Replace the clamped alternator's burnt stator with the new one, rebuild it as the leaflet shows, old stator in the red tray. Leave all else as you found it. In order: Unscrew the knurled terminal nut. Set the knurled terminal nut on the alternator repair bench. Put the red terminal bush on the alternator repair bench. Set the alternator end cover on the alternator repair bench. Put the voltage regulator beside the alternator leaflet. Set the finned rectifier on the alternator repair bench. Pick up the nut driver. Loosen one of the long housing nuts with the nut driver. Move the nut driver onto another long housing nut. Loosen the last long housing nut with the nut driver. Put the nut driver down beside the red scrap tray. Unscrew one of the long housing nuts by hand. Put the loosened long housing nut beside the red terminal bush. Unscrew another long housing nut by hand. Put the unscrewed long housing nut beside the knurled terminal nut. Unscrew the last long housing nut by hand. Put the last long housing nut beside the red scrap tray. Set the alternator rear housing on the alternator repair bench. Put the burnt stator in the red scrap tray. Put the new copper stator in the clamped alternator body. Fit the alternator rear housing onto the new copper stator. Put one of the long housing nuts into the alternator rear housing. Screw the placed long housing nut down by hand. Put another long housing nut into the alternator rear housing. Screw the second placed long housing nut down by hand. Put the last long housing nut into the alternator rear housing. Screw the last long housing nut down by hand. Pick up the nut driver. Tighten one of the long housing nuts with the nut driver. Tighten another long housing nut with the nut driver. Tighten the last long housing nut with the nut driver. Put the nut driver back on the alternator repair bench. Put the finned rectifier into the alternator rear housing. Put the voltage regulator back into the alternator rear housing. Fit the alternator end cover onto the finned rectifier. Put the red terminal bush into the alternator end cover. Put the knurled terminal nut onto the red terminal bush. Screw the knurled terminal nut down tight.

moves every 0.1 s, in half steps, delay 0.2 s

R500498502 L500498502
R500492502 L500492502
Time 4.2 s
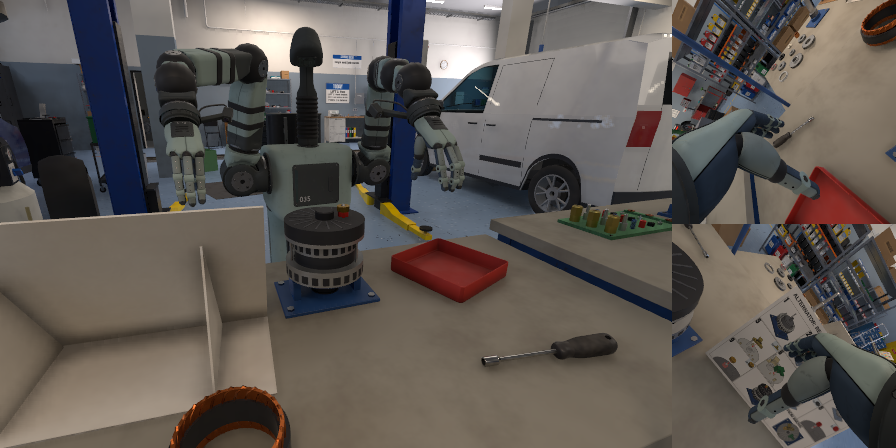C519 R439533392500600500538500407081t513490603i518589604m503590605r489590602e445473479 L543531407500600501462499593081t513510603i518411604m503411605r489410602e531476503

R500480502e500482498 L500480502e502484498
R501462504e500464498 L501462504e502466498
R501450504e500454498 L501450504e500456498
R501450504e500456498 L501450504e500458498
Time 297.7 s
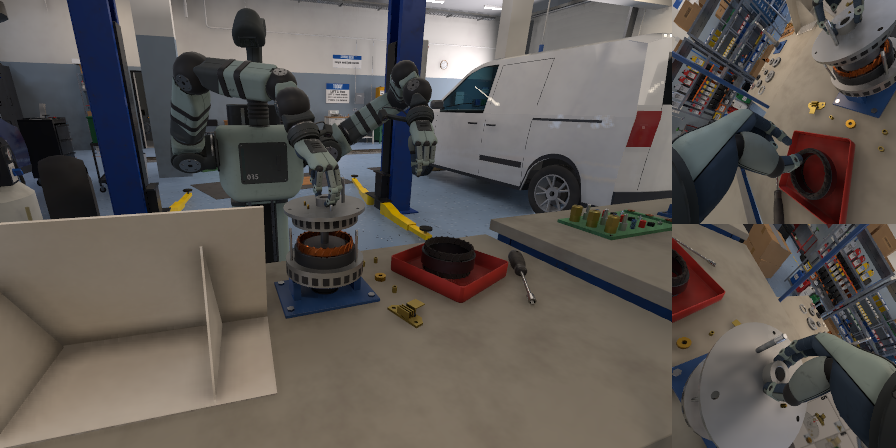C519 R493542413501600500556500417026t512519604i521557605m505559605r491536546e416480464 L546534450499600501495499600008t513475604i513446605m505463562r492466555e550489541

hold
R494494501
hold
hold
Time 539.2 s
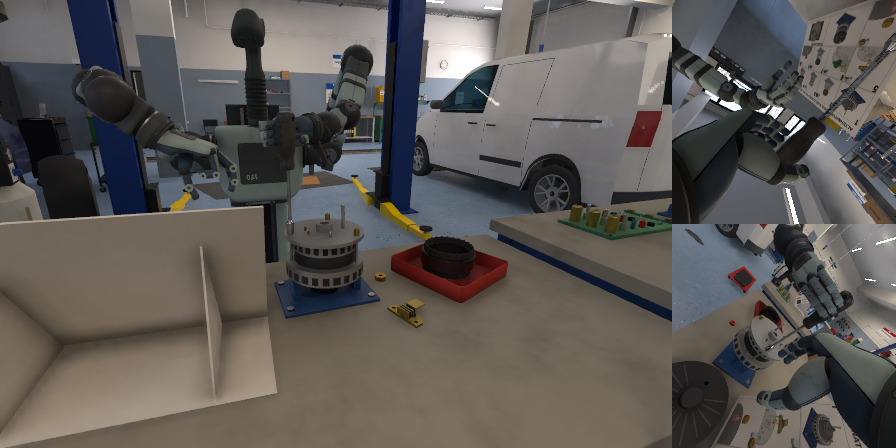C519 R442535401521598504596479520053t513507604i520572605m506572606r492534555e367490451 L476514408520501402598500520046t512490605i518431605m504431605r490431602e512468512

hold
hold
Li500501500r500501500
Lt500496500i500504500m500504500r500504500
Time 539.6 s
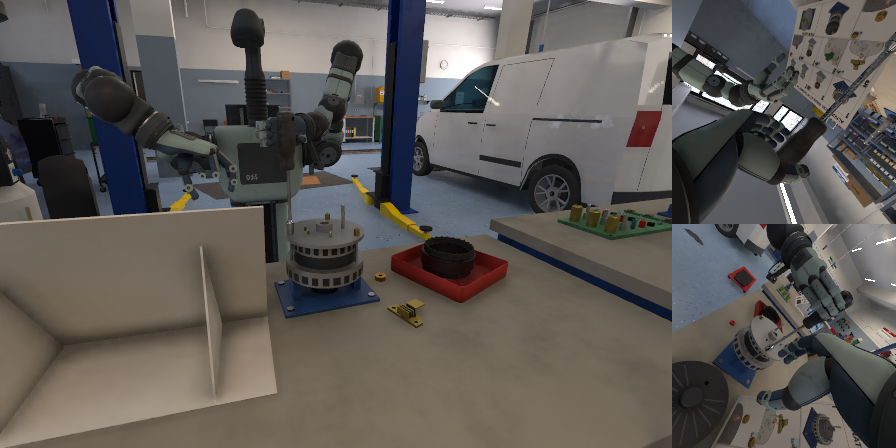C519 R442535401521598504596479520053t513507604i520572605m506572606r492534555e367490451 L476513408530500405595500530046t512490605i518431605m504431605r490431602e506466513

Lt500495500i500505500m500505500r500505500
Li500505500m500505500r500505500
Lt500496500i500505500m500505500r500505500
Lt500496500i500505500m500505500r500505500
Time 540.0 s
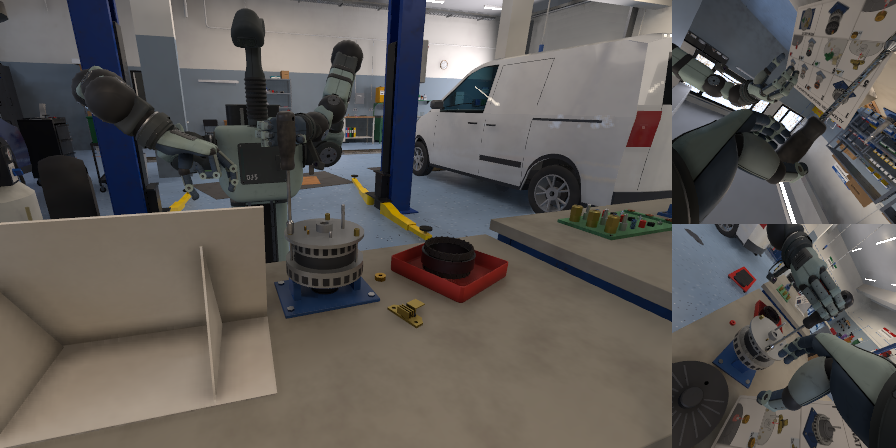C519 R442535401521598504596479520053t513507604i520572605m506572606r492534555e367490451 L476513408530500405595500530039t512487605i518435605m504435605r490435602e506465513

Lt500496500i500505500m500505500r500505500
Lt500499500i500505500m500505500r500505500
Lt500497500i500501500m500501500r500505500
Lt502476493i500511497m500505498
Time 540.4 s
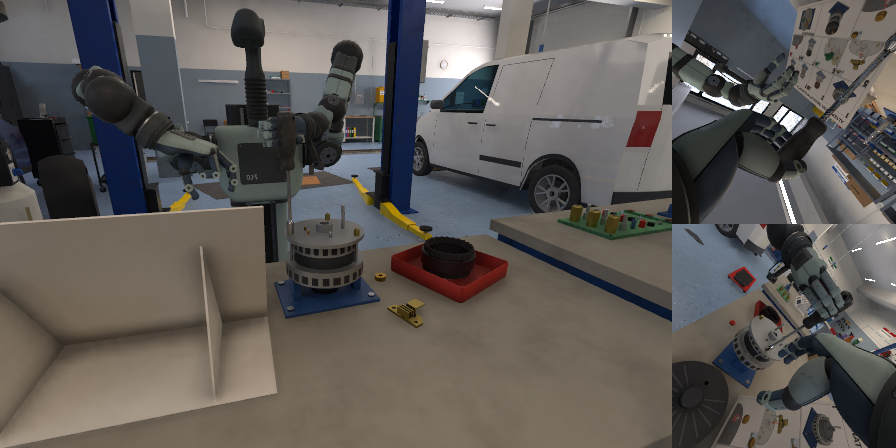C519 R442535401521598504596479520053t513507604i520572605m506572606r492534555e367490451 L476513408530500405595500530031t513484605i518440605m504440605r490441602e506465513

Lt505459482i499520493m500510496r500505498
Lt506453474i499526489m500514494r501508497
Lt506455475r501509497
Lt506455474i499528488m501517493
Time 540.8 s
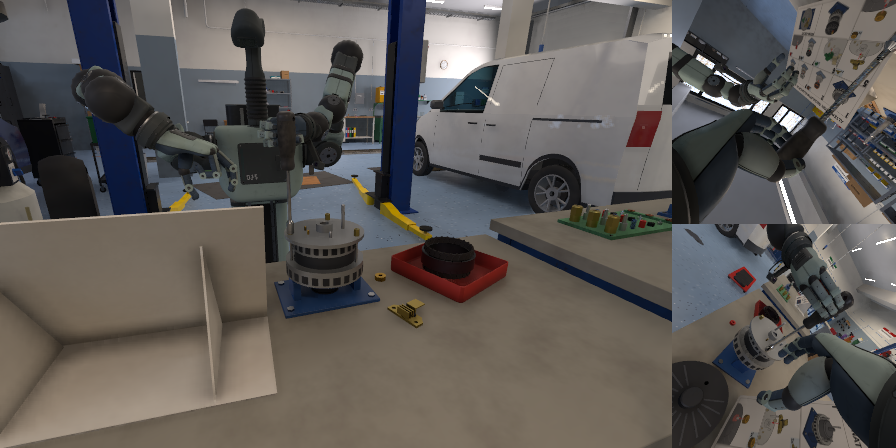C519 R442535401521598504596479520053t513507604i520572605m506572606r492534555e367490451 L476513408530500405595500530027t513481604i518442605m503441605r489442603e506465513

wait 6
L502500502
hold
hold
L502492500
L504486497502500502500
